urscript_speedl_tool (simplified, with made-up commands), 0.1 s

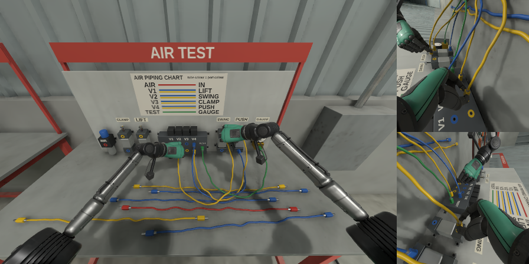R 133 377 514, 2 66 75, -100 1 2, 1, tips 16 35 124, 20 58 126, 7 45 62, -10 43 55, -22 42 51. L -101 476 516, 0 70 71, -100 1 0, 4, tips 15 -33 124, 16 -58 125, 7 -45 63, -10 -43 56, -22 -42 51. Base. Head 0 30. Camera 1394, 0 54 84, 100 0 0

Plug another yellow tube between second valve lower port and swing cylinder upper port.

right: speedl(in_tool([-0.002, 0.002, 0.046, 0.00, 0.00, 0.00]), a=5)
right: rq_move(255)
right: set_thumb([0.000, 0.000, 0.000])
right: set_index([0.000, 0.000, 0.000])
right: set_middle([0.000, 0.000, 0.000])
right: set_ring([0.000, 0.000, 0.000])
right: set_little([0.000, 0.000, 0.000])
left: speedl(in_tool([-0.009, -0.004, 0.026, 0.00, 0.05, -0.01]), a=5)
left: rq_move(255)
left: set_thumb([0.000, 0.000, 0.000])
left: set_index([0.000, 0.000, 0.000])
left: set_middle([0.000, 0.000, 0.000])
left: set_ring([0.000, 0.000, 0.000])
left: set_little([0.000, 0.000, 0.000])
set_base([0.000, 0.000, 0.00])
set_head([0.00, 0.00])
